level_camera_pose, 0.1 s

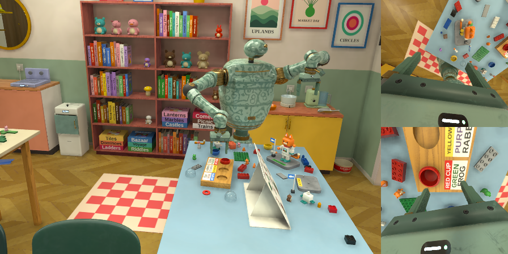R 183 718 1643, 0 100 0, -100 0 -6, 77. L 707 388 1781, 0 100 0, -97 0 -24, 110. Base. Camera 1590, 1 33 95, 100 -2 0
R546680661500600500400500494077 L677597695500600500403500476110 B500500500

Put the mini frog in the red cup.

R534678667500600500400500508077
